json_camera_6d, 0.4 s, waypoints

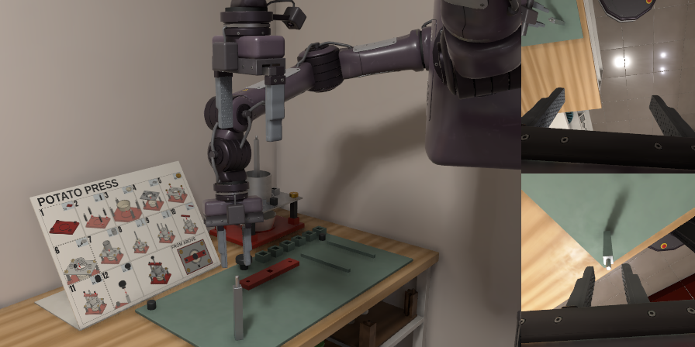R -49 168 1068, 5 99 9, 97 -7 21, 34. L -17 -67 758, 1 97 26, 57 21 -79, 110. Base. Camera 615, -1 -97 -26
{"right": {"position": [-0.049, 0.168, 1.068], "rotation": [-0.216, -0.077, 0.973, 0.975, -0.071, 0.211], "gripper": 0.034}, "left": {"position": [-0.017, -0.067, 0.758], "rotation": [0.821, -0.157, 0.548, 0.570, 0.210, -0.794], "gripper": 0.110}, "base": [0.000, 0.000, 0.000]}

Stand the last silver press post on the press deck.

{"right": {"position": [-0.046, 0.244, 1.076], "rotation": [-0.226, -0.080, 0.971, 0.973, -0.063, 0.222], "gripper": 0.034}, "left": {"position": [-0.017, -0.067, 0.759], "rotation": [0.821, -0.157, 0.548, 0.570, 0.209, -0.794], "gripper": 0.110}, "base": [0.000, 0.000, 0.000]}
